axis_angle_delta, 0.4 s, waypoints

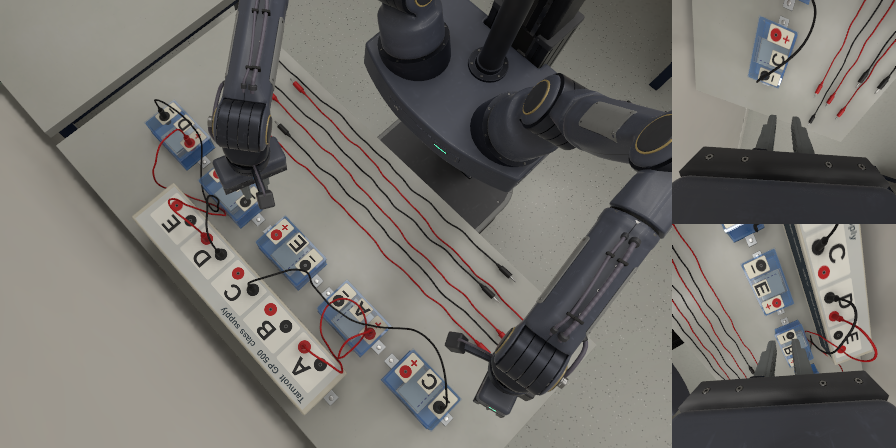R 561 -82 226, 8 -1 -100, 95 -29 8, 21. L 500 441 219, 6 13 -99, -96 -26 -9, 21. Base. Camera 690 268 1131, -20 -21 -96, -73 68 0

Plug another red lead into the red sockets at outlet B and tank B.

right position: -6.3 -8.2 -2.9; rotation: -0.95 0.21 0.22 25.7
left position: -3.6 -3.8 -2.5; rotation: 0.96 0.22 -0.20 21.1
base: 0.0 0.0 0.0
